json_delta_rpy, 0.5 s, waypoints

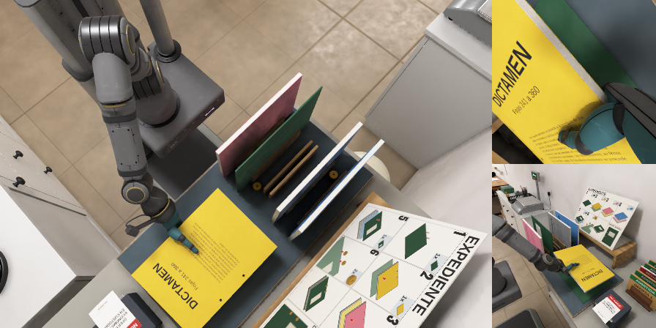R 475 -212 943, 100 -2 -8, -8 3 -100, 7, tips 12 28 104, 17 47 106, 4 47 105. Base. Camera 605 -162 1833, -21 21 -95, 72 69 0

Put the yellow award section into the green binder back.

{"arm": {"position": {"x": -0.2, "y": 0.7, "z": -14.8}, "rotation": {"roll": -4.6, "pitch": -2.6, "yaw": 0.1}, "grip": 0.00, "thumb": {"thumb_x": -0.4, "thumb_y": 14.0, "thumb_z": -4.9}, "index": {"index_x": 0.2, "index_y": -13.1, "index_z": -5.1}, "middle": {"middle_x": 0.7, "middle_y": -8.2, "middle_z": -4.2}}, "base": {"forward": 0.0, "left": 0.2, "turn_left": 0.0}}
